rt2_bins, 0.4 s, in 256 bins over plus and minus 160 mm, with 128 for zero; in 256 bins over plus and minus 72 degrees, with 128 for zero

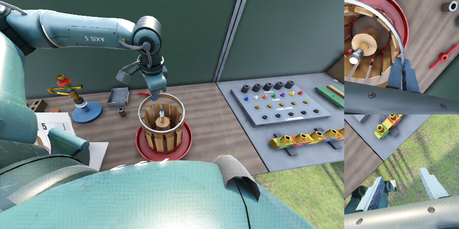R 338 -391 311, 27 0 -96, 0 -100 0, 66. L 395 218 224, 11 11 -99, 67 72 16, 4. Base. Head 22 50. Camera 101 29 535, 59 24 -77, 37 -93 0

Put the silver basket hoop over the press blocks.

0 128 128 128 128 128 128 101 128 128 115 128 128 128 254 128 128 128 128 128
